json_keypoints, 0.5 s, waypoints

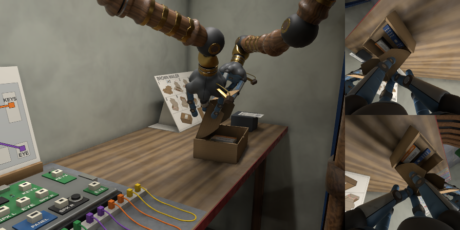R 682 -250 181, -12 52 -85, -37 77 52, 0, tips 0 27 161, 34 7 190, -1 36 190, -32 4 190. L 526 -25 180, 44 -31 -85, -58 63 -52, 0, tips 0 -28 160, 33 -8 190, -2 -37 190, -32 -4 190. Base. Camera -272 620 401, 82 -53 -22, -54 -84 1
{"right": {"points": [696.6, -311.7, 282.3, 685.8, -257.5, 175.4, 678.4, -242.1, 185.8], "thumb": [0.0, 27.0, 160.9], "index": [33.7, 7.2, 190.1], "middle": [-1.4, 35.9, 190.3], "ring": [-32.3, 3.7, 189.6]}, "left": {"points": [474.2, 11.9, 281.4, 520.7, -18.8, 174.7, 532.3, -31.3, 185.2], "thumb": [0.0, -28.3, 159.6], "index": [33.4, -8.3, 189.6], "middle": [-1.8, -37.0, 190.4], "ring": [-31.8, -3.8, 189.6]}, "base": [0.0, 0.0, 0.000]}

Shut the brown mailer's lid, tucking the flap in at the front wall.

{"right": {"points": [645.6, -348.1, 237.3, 658.1, -277.5, 140.6, 648.4, -263.8, 151.4], "thumb": [0.0, 28.4, 159.7], "index": [34.1, 6.0, 190.1], "middle": [-0.8, 28.9, 189.3], "ring": [-32.1, 3.6, 189.5]}, "left": {"points": [423.1, -24.6, 237.9, 493.1, -39.8, 141.1, 502.2, -53.9, 152.0], "thumb": [0.0, -29.1, 158.8], "index": [33.3, -6.9, 189.9], "middle": [-0.6, -29.3, 189.3], "ring": [-31.8, -3.0, 189.7]}, "base": [0.1, 0.0, 0.000]}
